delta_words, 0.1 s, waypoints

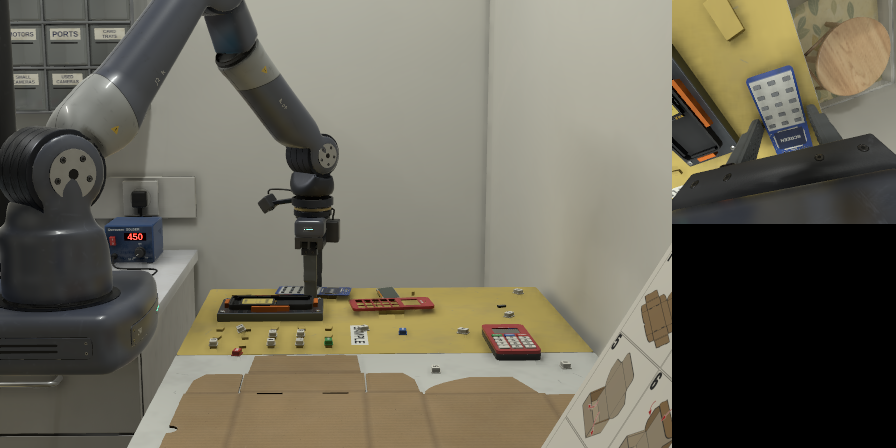R -41 376 1579, 0 100 1, 10 -1 99, 62. Base. Camera 393, 0 17 99, 100 1 0

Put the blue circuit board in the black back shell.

R right 1 near 1 tipaway 0 close 11 B500500500
